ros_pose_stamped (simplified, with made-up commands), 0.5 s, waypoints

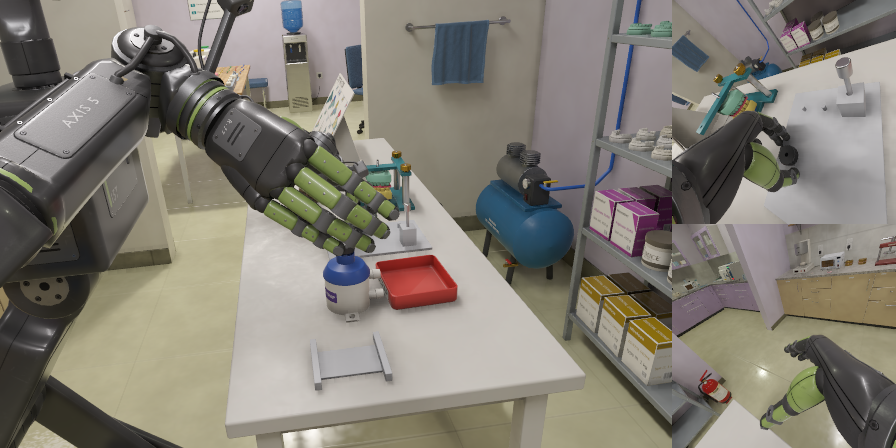R 418 -345 328, 73 18 -66, 24 -97 0, 96, tips 15 -12 123, 21 106 124, 4 106 125, -13 107 122, -28 104 102. L 513 258 25, 0 0 -100, -77 -64 0, 44, tips 15 -17 124, 24 -77 126, 6 -76 126, -10 -40 66, -21 -39 60. Base. Camera 355 -784 497, 9 91 -41, 99 -13 -6
right_pose: {position: {x: 0.4183, y: -0.3446, z: 0.3281}, orientation: {x: -0.903, y: -0.112, z: -0.412, w: 0.051}}
right_gripper: {position: 0.0960}
right_thumb: {thumb_x: 0.0150, thumb_y: -0.0120, thumb_z: 0.1231}
right_index: {index_x: 0.0211, index_y: 0.1057, index_z: 0.1242}
right_middle: {middle_x: 0.0040, middle_y: 0.1064, middle_z: 0.1253}
right_ring: {ring_x: -0.0125, ring_y: 0.1067, ring_z: 0.1216}
right_little: {little_x: -0.0281, little_y: 0.1044, little_z: 0.1022}
left_pose: {position: {x: 0.5132, y: 0.2583, z: 0.0245}, orientation: {x: -0.906, y: 0.424, z: 0.001, w: 0.002}}
left_gripper: {position: 0.0441}
left_thumb: {thumb_x: 0.0151, thumb_y: -0.0172, thumb_z: 0.1244}
left_index: {index_x: 0.0236, index_y: -0.0765, index_z: 0.1258}
left_middle: {middle_x: 0.0062, middle_y: -0.0761, middle_z: 0.1256}
left_ring: {ring_x: -0.0096, ring_y: -0.0405, ring_z: 0.0664}
left_little: {little_x: -0.0213, little_y: -0.0387, little_z: 0.0599}
base: {forward: 0.0000, left: 0.0000, turn_left: 0.000}

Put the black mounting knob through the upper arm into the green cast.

right_pose: {position: {x: 0.4183, y: -0.3446, z: 0.3282}, orientation: {x: -0.903, y: -0.112, z: -0.412, w: 0.052}}
right_thumb: {thumb_x: 0.0149, thumb_y: -0.0120, thumb_z: 0.1231}
right_index: {index_x: 0.0211, index_y: 0.1056, index_z: 0.1242}
right_ring: {ring_x: -0.0126, ring_y: 0.1067, ring_z: 0.1216}
left_pose: {position: {x: 0.5129, y: 0.2584, z: 0.0226}, orientation: {x: -0.906, y: 0.424, z: 0.001, w: 0.002}}
left_gripper: {position: 0.0444}
left_thumb: {thumb_x: 0.0153, thumb_y: -0.0168, thumb_z: 0.1244}
left_index: {index_x: 0.0236, index_y: -0.0766, index_z: 0.1258}
left_middle: {middle_x: 0.0062, middle_y: -0.0762, middle_z: 0.1255}
left_ring: {ring_x: -0.0096, ring_y: -0.0405, ring_z: 0.0665}
left_little: {little_x: -0.0211, little_y: -0.0386, little_z: 0.0600}
base: {forward: 0.0000, left: -0.0001, turn_left: 0.000}
